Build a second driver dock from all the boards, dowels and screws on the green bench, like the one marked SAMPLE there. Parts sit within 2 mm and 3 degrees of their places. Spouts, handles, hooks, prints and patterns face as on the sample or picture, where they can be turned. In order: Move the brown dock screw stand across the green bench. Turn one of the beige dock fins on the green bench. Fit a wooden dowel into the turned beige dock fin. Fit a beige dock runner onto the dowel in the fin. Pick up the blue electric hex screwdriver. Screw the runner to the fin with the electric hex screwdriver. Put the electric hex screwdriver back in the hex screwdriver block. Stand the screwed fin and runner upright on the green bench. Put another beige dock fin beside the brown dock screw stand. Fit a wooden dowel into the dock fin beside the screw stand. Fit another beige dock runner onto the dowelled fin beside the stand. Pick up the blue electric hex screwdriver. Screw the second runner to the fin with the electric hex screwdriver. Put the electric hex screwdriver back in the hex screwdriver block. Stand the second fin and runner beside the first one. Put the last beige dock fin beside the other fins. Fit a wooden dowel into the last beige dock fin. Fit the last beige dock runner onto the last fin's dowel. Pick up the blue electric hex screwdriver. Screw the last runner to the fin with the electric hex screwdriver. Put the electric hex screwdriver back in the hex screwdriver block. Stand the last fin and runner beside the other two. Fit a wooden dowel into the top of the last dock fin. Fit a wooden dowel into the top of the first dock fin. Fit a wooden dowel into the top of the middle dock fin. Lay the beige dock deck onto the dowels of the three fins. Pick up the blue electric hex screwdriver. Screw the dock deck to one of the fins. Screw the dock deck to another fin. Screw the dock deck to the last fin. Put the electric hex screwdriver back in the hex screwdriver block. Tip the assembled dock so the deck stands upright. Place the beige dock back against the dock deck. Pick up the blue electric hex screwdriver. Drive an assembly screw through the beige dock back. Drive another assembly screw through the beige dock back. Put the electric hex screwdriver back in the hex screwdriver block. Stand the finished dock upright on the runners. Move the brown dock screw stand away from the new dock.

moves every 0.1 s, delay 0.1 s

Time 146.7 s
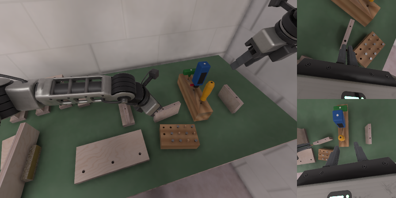C550 R571560338487592538595500532042e622510260 L508603329548582532555500417006e411554298 E500550

L499500501
hold
hold
L504501502
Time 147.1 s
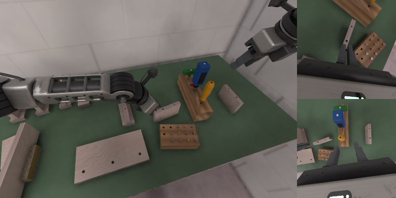C550 R571560338487592538595500532042e622510260 L508603329548582532555500417006e411553298 E500550

L508502505
L514504509
L517505511
L515507510
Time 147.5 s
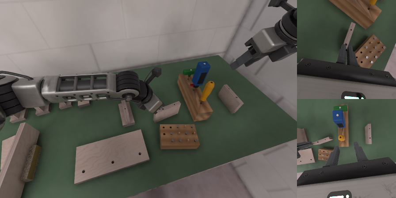C550 R571560338487592538595500532042e622510260 L514605333548582532555500417006e416554300 E500550

L510508507500499500500
L504508503
L501507501500500500500
L499505500
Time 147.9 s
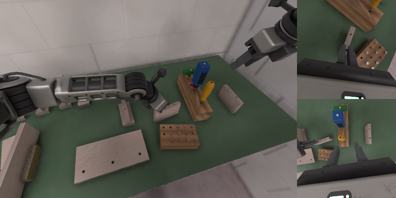C550 R571560338487592538595500532042e622510260 L515607334548582532556500417006e419556301 E500550

L500503500
L499503500
hold
hold
L499506500
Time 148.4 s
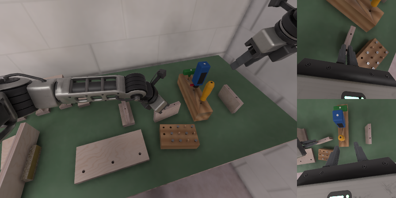C550 R571560338487592538595500532042e622510260 L516608334548582532556500417006e419556301 E500550

L499509500
L499512500
L500516500
L500518500
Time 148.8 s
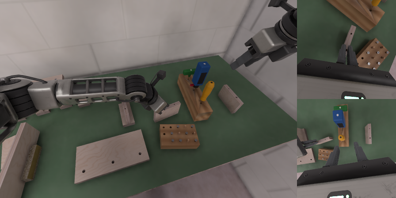C550 R571560338487592538595500532042e622510260 L516609335549581533556500417006e419558301 E500550

L500518500
hold
hold
L500513500
L500510500
